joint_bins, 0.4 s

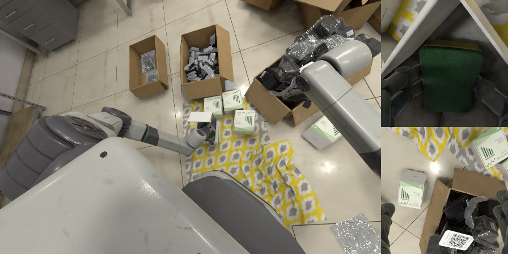R joints 71 8 -68 81 41 -92 -28, 657 11 430, -1 0 -100, 0 100 0, 126, tips 0 -75 146, 12 74 147, -12 74 147. L joints 30 48 -80 79 -20 -42 83, 385 366 146, 33 20 -92, -92 29 -27, 53, tips 0 39 146, 12 -31 147, -12 -30 146. Torso joints 17. Camera 309 52 1086, 3 41 -91, 57 -76 -32

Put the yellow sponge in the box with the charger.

128 128 128 128 128 128 128 255 128 128 128 128 128 128 128 128 128 128 128 128 127 128 129 128 76 128 129 128 128 126 129 128 127 128 128
